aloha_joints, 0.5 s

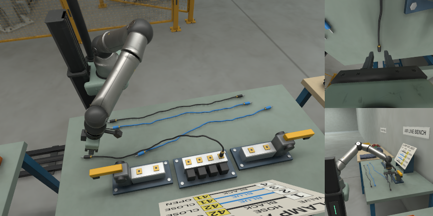R joints 47 56 -67 98 -144 -57 -114, -37 -528 82, -35 5 -94, -11 -99 -1, 31. Torso joints 520. Base. Camera 201 -990 821, 9 64 -76, 98 -18 -3
[0.821, 0.985, -1.161, 1.707, -2.518, -0.989, -1.989, 0.28, 0.520, 0.000, 0.000, 0.000]

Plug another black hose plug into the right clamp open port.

[0.871, 1.011, -1.124, 1.716, -2.497, -0.939, -2.026, 0.28, 0.520, 0.000, 0.000, 0.000]
